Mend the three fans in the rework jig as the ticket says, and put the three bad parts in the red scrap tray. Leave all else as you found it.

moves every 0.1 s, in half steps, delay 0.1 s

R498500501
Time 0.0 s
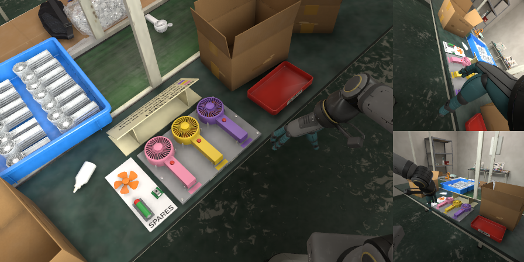C556 R544680357500600500401500511081t513490603i518589604m503590605e576599287

B501500497
B504498488
B508497476
B513495463
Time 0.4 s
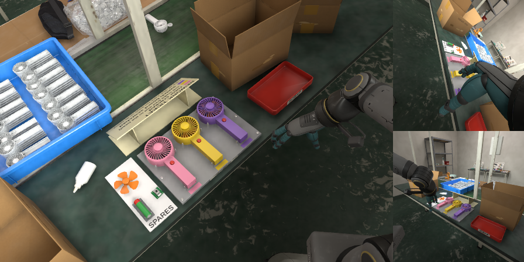C556 R545680358500600500401500513081t513490603i518589604m503590605e575599287

B516493451
B520491440
B522490431
B525489424
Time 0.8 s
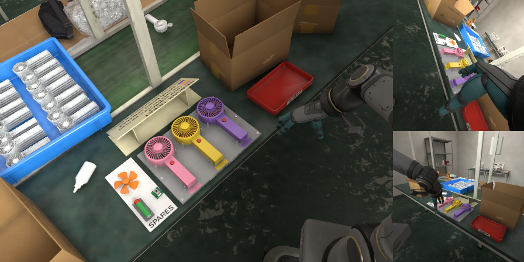C556 R550680368500600500404500526081t513490603i518589604m503590605e571599293

B526488419
B528488416
B528488415
B527488416
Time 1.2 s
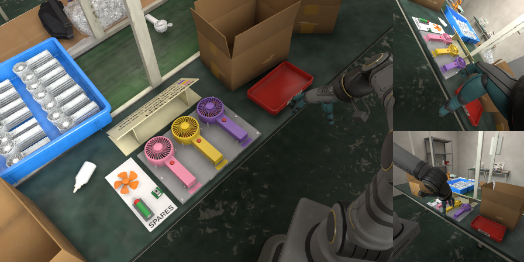C556 R560680381500600500412500547081t513490603i518589604m503590605e564599303

B526488419
B525488424
B523490432
B519492441
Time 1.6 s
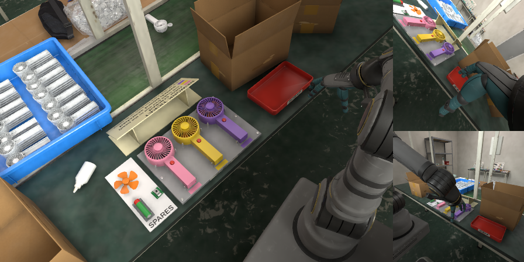C556 R573680391500600500424500565081t513490603i518589604m503590605e560599314

B516493451
B512495462
B508497475
hold
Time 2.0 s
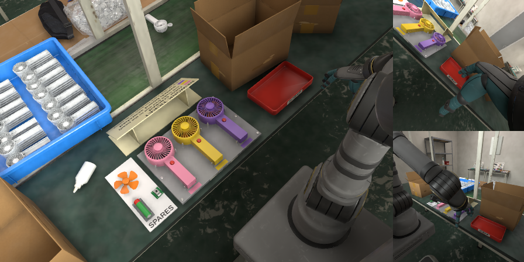C556 R581680396500600500433500574081t513490603i518589604m503590605e558599322

hold
hold
R498500501 B500500500
R489498506497498499500
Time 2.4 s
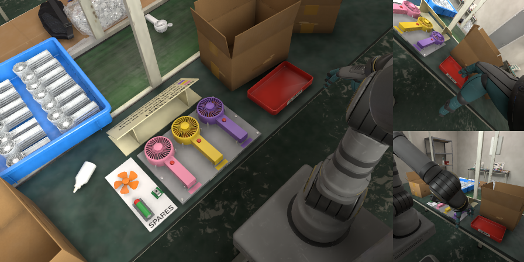C556 R582680396500600500434500575081t513490603i518589604m503590605e558599323

R473496513496496499500
R448494521491494497500
R422492527488494495500
R396488531486492494500
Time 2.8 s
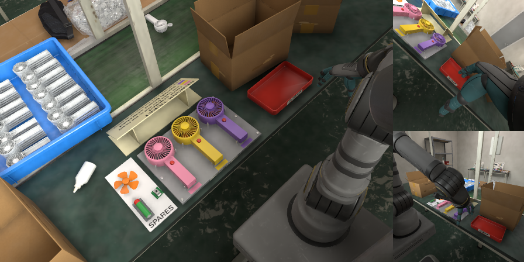C556 R576679398501600496432503573081t513490603i518589604m503590605e558599323

R372484532487490492500e493500490
R350478529488488489500e494500487
R330474520493488490500e497500484
R315468506497490490500e496500482
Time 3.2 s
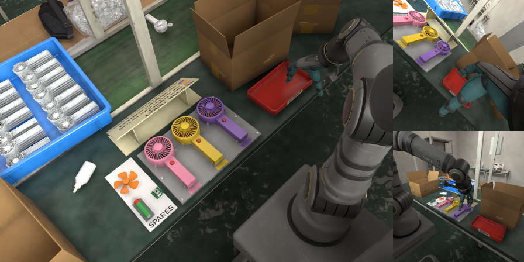C556 R554676403507599488428513568081t513490603i518589604m503590605e556599321

R304464491502490493500e500500481
R298458472508490498500e502500480
R300456452509488503500e507500481
R309454434511488509500e511500482
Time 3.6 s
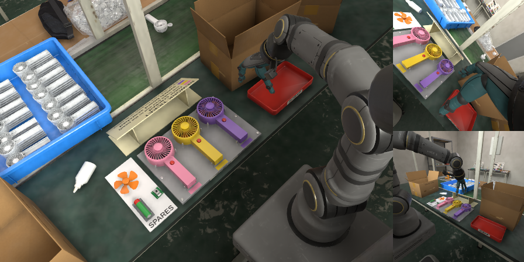C556 R520670401513599491425516564081t513490603i518589604m503590605e555599319

R324454421510488512500e512502486
R347456414509490516500e515502487
R373460416507490517500e513502489
R401468424505492515500e512500492
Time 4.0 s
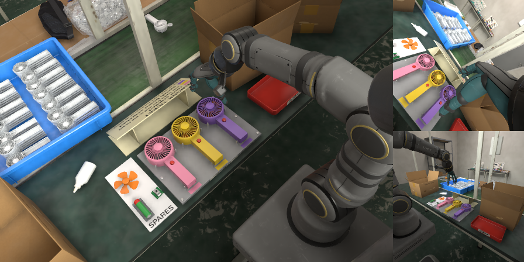C556 R490662387507600498420507559081t513490603i518589604m503590605e557599316

R429476443504494511500e509500495
R458484465502496508500
R483492485
hold
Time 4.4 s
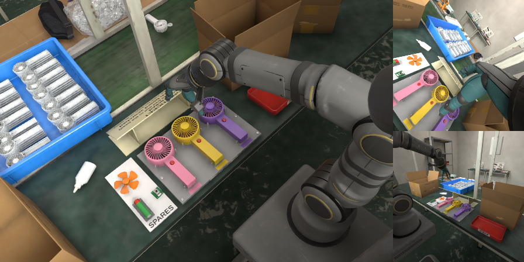C556 R477658378501600500418500557081t513490603i518589604m503590605e559599315

hold
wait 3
R501500504
hold
R499500504
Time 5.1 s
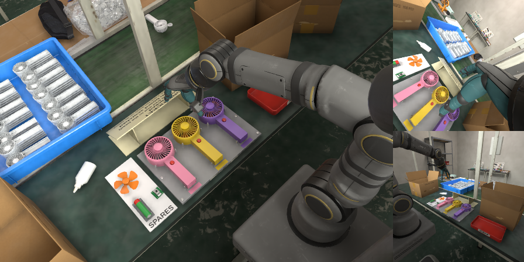C556 R477658378500600500417500556081t513490603i518589604m503590605e559599315

hold
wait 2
R501500502
R501506502e503508501
R501518502e503520501
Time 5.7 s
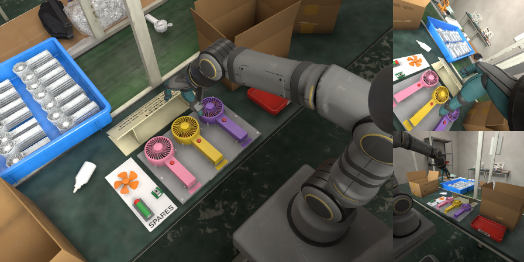C556 R477658378500600500417500556081t513490603i518589604m503590605e559599315

R501534502e500536500
R501548502e500546500
R501560502e498550501
R501562502e499550503
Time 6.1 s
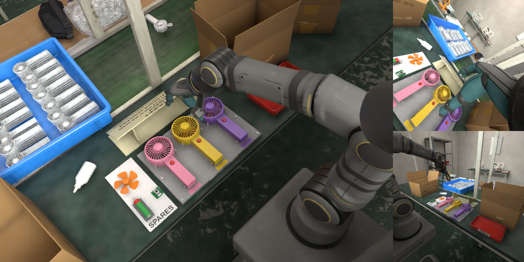C556 R477664378500600500417500556081t513490603i518589604m503590605e559604315

R501558502e498550501
R501552502e500550500
R500550500e500550500
R500546500e500550500
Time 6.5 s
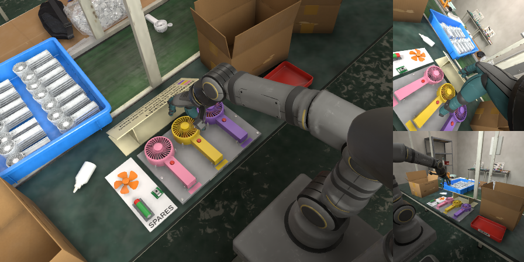C556 R477675378500600500417500556081t513490603i518589604m503590605e559613315

R501548502e500550500
R501548502e500550500
R501550502e500550500
R501550502e500550500
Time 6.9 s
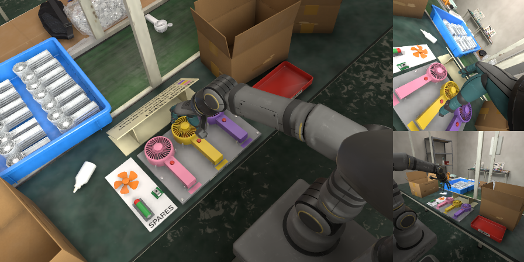C556 R477683378500600500417500556081t513490603i518589604m503590605e559622315

R501550502e500550500
R501550502e500550500
R500548500e500550500
R498544501e500550500
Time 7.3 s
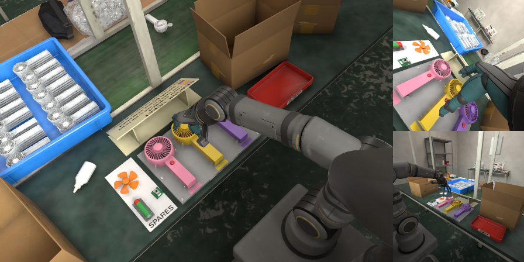C556 R477692378500600500417500556081t513490603i518589604m503590605e559630315

R499532503e502548499
R501518502e502532499
R501506502
hold
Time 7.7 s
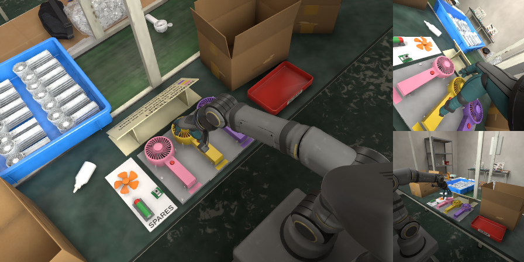C556 R477697378500600500417500556081t513490603i518589604m503590605e559639315

hold
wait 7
Ri500501500
Rt500496499i500505498m500502499
Rt500489494i500512493m500509495
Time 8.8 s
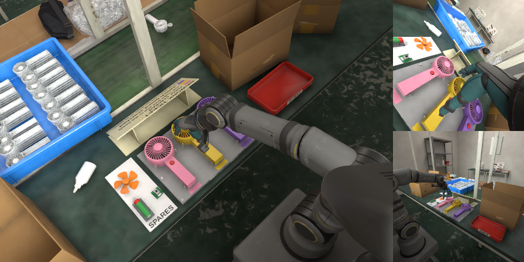C556 R477697378500600500417500556081t513490603i518589604m503590605e559639315

Rt499484490i500518489m500516490
Rt499484488i500516488m500518487
Rt499489490i500512490
Ri500508492m500507494
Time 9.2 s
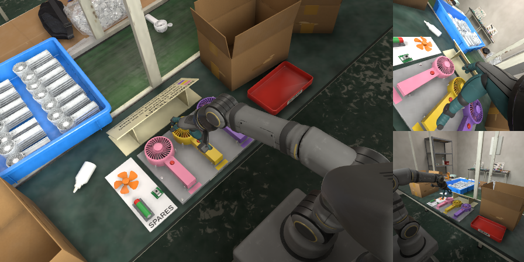C556 R477697378500600500417500556081t512473593i518606595m503606595e559639315

Rt501497497i500503496
hold
R497502503500498500500t501503503i500493505m500496503
R483510505501490502500t501509508i500488509m500490508
R463518510501482502500t500511509i500489509m500488509
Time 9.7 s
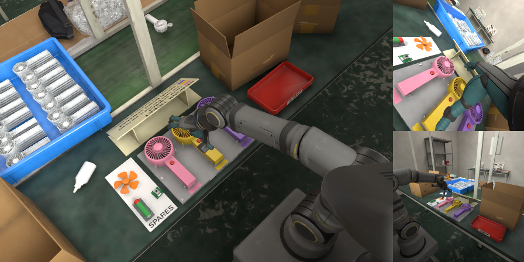C556 R477697378500600500417500556081t512469589i518609590m503610591e559639315

R442528516499474503500t500509507i500495503m500495504
R431534520501468502500i500496502m500495503
R423538522501464504500t500501501i500496502m500498501
R423538520502464506500t500492494i500501500m500500501
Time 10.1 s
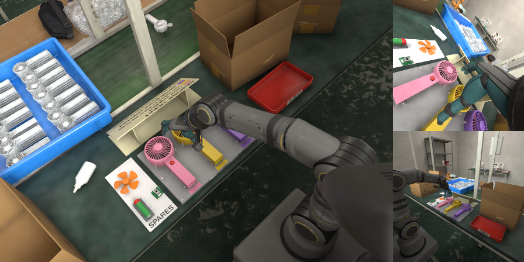C556 R469702380499600500410499544081t513480599i518599598m503600599e553639322

R421538521502464506500t500498498i500500501m500499501
R426536519501466504500t500505502i500499500
R438530515501472504500t501518507i500488504m500493501
R456520512499480504500t500500501i500499500m500499500
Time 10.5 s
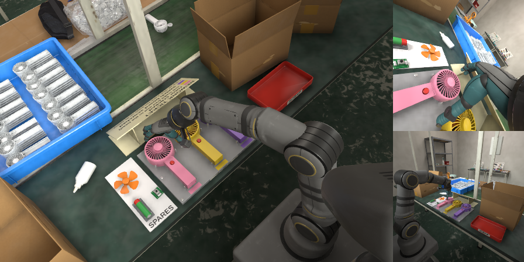C556 R455708384497600501403497524081t513479597i518598599m503599600e541641333

R477510507t500501501i500501500m500499501
R490504503501494502500t500511503i500494502m500496502
Rt500498499i500503499m500501500
Rm500502499
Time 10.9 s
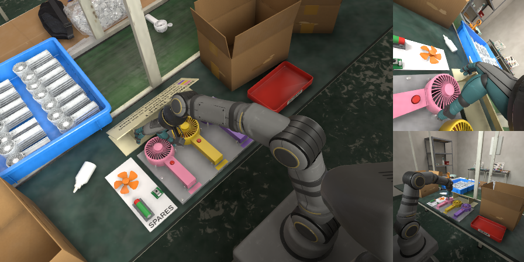C556 R449711385496600500401496515081t513486601i518594601m503596601e537644338

hold
hold
hold
hold
R503514501
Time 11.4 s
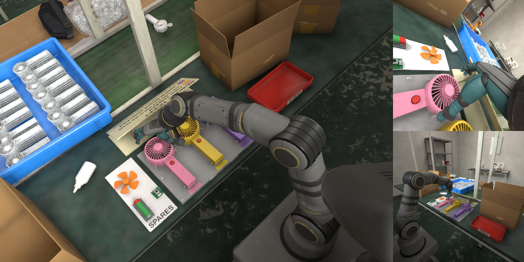C556 R449711385496600501401496514081t513482599i518597600m503597601e537644338

R503528501
R500538500
R500538500
R500532500
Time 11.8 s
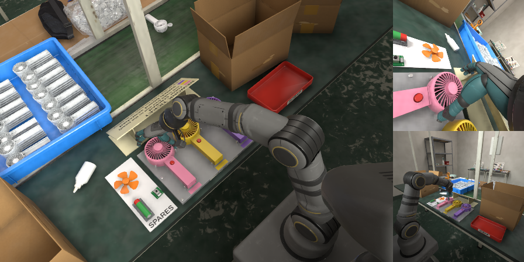C556 R449715385496600501401496514081t513482599i518597600m503597601e536644338

R503528501
R501516502
hold
hold
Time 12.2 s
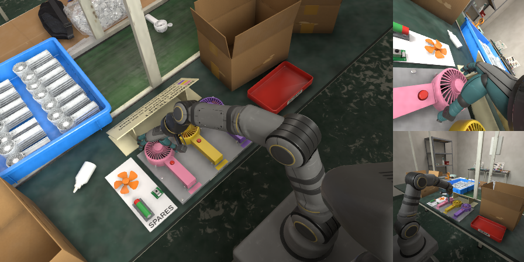C556 R449720385496600501401496514081t513482599i518597600m503597601e535645340

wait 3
R500498500
hold
hold
R500500500
hold
hold
Rt500505503i500495503m500496503
hold
Rt500505503i500495503m500495503
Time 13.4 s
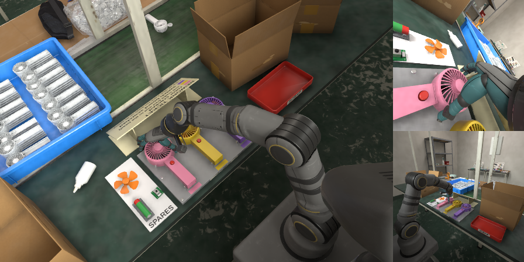C556 R449720385496600501401496514081t513483600i518595601m503596602e535645340

Rt500508503i500495503m500495503
Rt500503501i500495503m500495502
Ri500496501m500495501
Ri500499500m500494500
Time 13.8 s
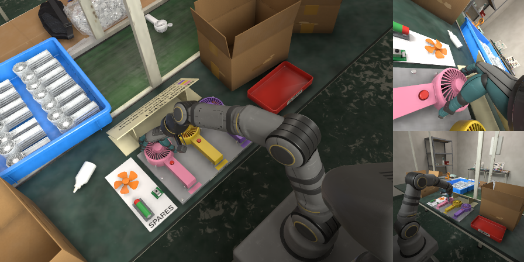C556 R449720385496600501401495514081t513487602i518592603m503590605e535645340

Rm500495500
Rt500508503i500495502m500498501
Rt500521505i500487504m500494501
Rt501535504i499478504m500489501
Rt501539503i499476504m500487500
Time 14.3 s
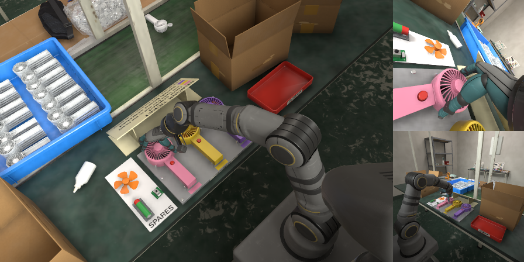C556 R449720385495600501401495514081t513487602i518589604m503587605e535645340

Ri499476504
Ri499475504
hold
Rm501486501
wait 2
R500500500
R502498499
R503498497
R506498494
R506498492
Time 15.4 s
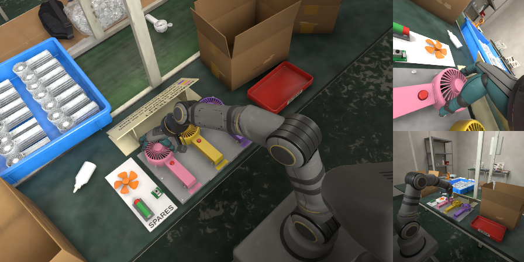C556 R449720384496600501401495514081t513489603i518589604m503588605e535645339

R506496492
R508496491
R508496491
R508498491t505534502m501483500
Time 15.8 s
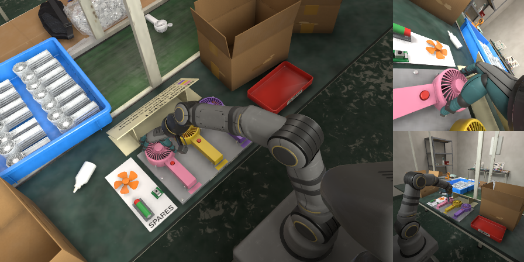C556 R450719384495600501401495514081t510491603i517590604m503589605e536644339

hold
hold
Rt507532503i499472505
hold
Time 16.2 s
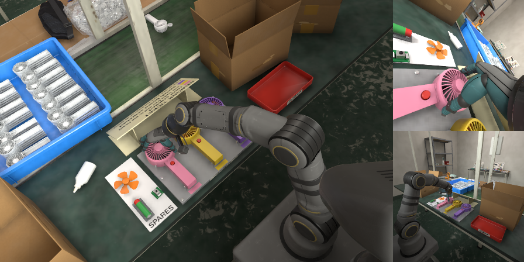C556 R450719383495600501401495514081t509492603i517591603m502590605e537644338

R505498494
R501498497
R499496503t508532503i499471505
R497490503
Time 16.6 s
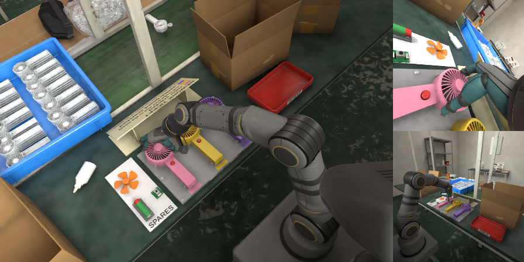C556 R450719384495600501401495514081t510491603i517591603m502590605e536644338

R501480502
R511468501500496500500t502534503m502485501
R528464502500492500500t498536503i499475504m502487501
R558472505500480500500
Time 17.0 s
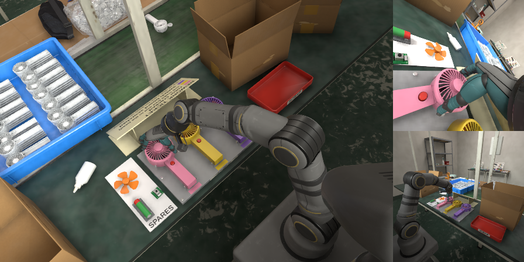C556 R450716384496600501401496514081t517488603i517588604m502586605e537644338

R590486505500470500500t497536503i500475504
R611494507500462500500
R618498507500460500500
R619500506499458498500
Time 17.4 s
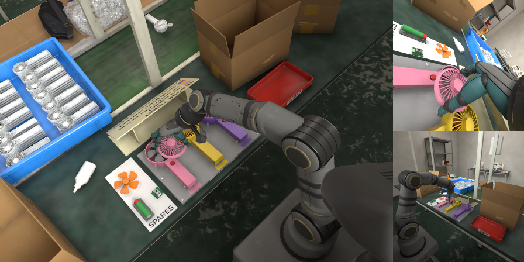C556 R463713384495600500400495498081t514489603i518588604m503587606e543641335

R613504506497460499500
R588516506497468499500t499535503
R558532505497480499500
R528538504499490498500
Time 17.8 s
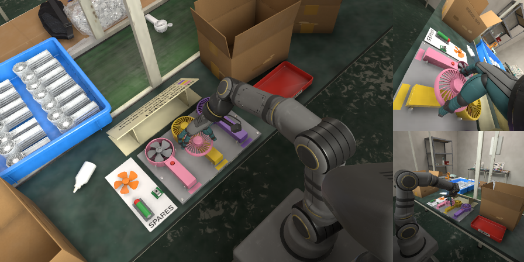C556 R482713385495600499403495475081t513489603i518588604m503587606e548640333

R511532501
R503518501
hold
hold
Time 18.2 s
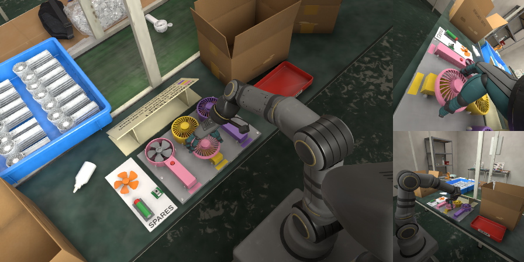C556 R486719385496600499404496471081t512489603i518589604m503587606e548641335

Rt500527504i499481504m501490501
Rt500509502i500494502m500497500
R501500502t500499500i500501500m500501500
Ri500501500m500501500
Rt500499499i500502499m500502499
Rt500499499i500502499m500503499
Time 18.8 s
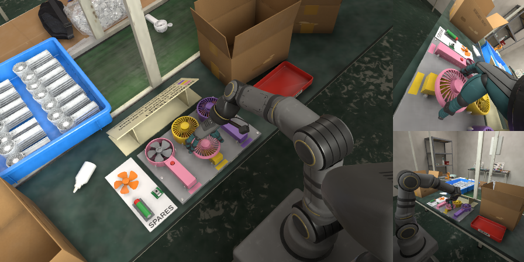C556 R486719385496600499404496471081t512485602i518590604m503588606e548641335

R500498500t500495497i500506496m500507496
Rt500496497
Rt500498498m500505497
Rt501500500
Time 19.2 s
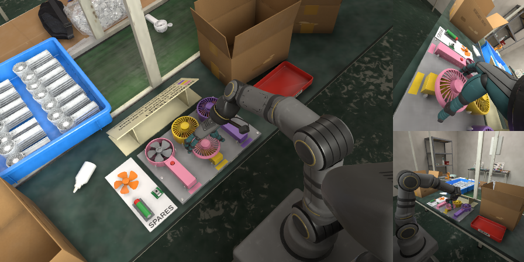C556 R486719385496600499404496471081t512482599i518594601m503594603e548641335

hold
hold
Rt500500499
hold
